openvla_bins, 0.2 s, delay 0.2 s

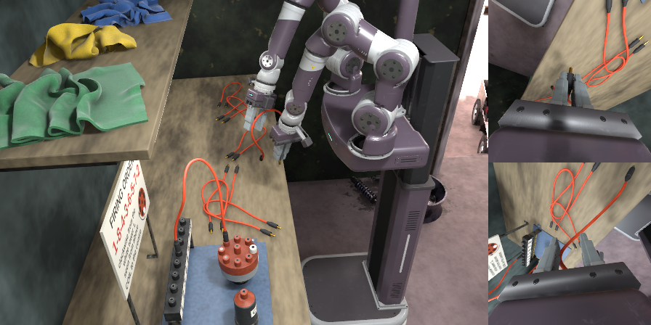R 31 -122 1428, -26 91 34, 75 -4 67, 40. L 119 -25 1428, -16 70 70, -89 20 -41, 14. Base. Camera 1831, -6 -81 -58

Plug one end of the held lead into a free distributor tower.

132 113 136 130 129 129 109 129 120 122 135 127 123 1 128 128 128
